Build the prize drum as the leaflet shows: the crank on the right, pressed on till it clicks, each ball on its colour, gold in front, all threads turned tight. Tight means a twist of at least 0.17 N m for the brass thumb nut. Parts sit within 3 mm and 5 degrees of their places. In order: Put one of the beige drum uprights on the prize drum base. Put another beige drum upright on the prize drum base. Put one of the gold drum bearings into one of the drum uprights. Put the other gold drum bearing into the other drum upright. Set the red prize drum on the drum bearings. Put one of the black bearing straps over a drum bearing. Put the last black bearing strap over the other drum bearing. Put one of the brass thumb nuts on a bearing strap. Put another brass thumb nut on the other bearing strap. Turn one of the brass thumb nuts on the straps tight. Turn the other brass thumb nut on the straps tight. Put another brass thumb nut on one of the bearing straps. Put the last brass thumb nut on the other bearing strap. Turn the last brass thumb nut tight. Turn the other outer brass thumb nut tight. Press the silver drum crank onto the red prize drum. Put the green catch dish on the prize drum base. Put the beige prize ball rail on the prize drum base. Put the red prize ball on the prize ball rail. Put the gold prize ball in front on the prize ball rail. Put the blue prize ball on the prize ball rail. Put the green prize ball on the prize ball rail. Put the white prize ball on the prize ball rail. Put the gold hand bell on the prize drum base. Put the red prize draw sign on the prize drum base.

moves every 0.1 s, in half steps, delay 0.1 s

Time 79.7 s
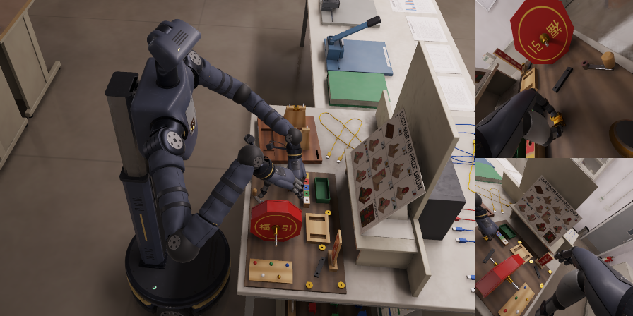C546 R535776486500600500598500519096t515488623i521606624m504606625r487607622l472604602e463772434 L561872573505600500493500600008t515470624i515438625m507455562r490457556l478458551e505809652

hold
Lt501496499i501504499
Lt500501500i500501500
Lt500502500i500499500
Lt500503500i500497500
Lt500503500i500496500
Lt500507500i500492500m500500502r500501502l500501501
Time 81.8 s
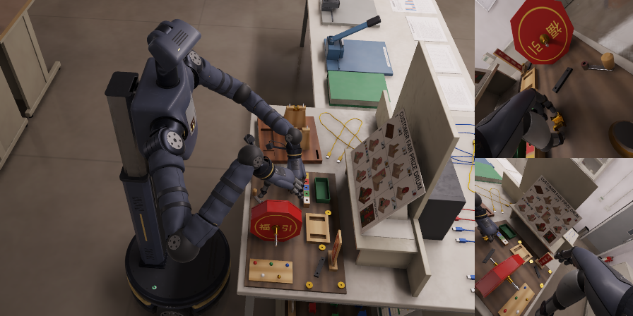C546 R535776486500600500598500519096t515488623i521606624m504606625r487607622l472604602e463772434 L560871573505600500493500600023t515480624i515427625m506457574r490460566l478461559e505809652

L500454500500498500500t500502501i499497501m500500501r500500501
L501446502500494500500l500500501
L501450502500486500500
L501466502498476501500i500499500
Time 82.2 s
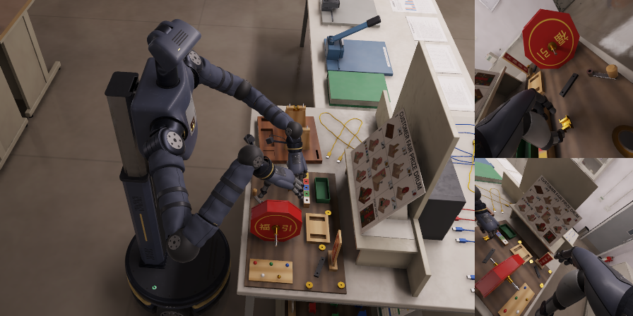C546 R535776486500600500598500519096t515488623i521606624m504606625r487607622l472604602e463772434 L561861573506600501490500599022t515479625i515427626m506457574r490460566l479461559e506807655

L498484501498470501500
L498496501499466503500
L501498502499464503500
L501500502500464500500
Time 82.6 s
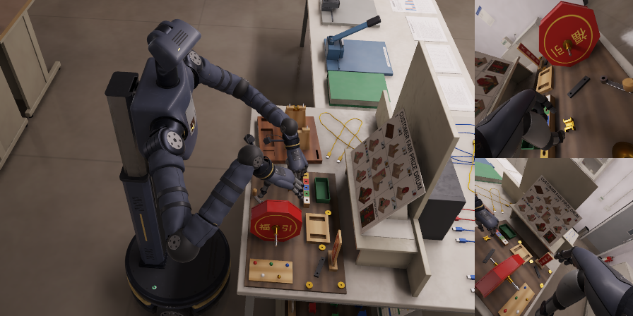C546 R535776486500600500598500519096t515488623i521606624m504606625r487607622l472604602e463772434 L560858573504600501466501594023t515480625i515427626m506457574r490460566l479461560e504807658

L499500503500464500500
L499500503498464501500
L501500502498464501500
L499502503500464500500
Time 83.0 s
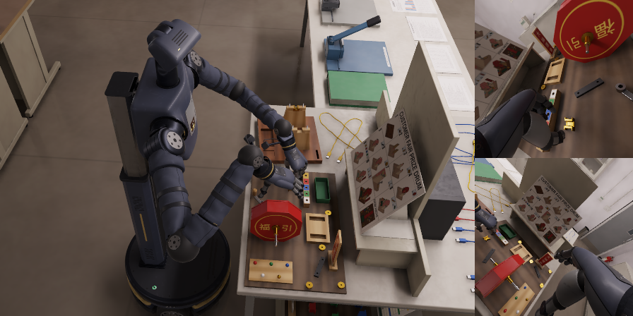C546 R535776486500600500598500519096t515488623i521606624m504606625r487607622l472604602e463772434 L560858574503600501442501581023t515480625i515427626m506457574r490460566l479461560e500810659

L499500503500462500500
L501498502498462501500
L500500500498464501500
L499500503501464502500
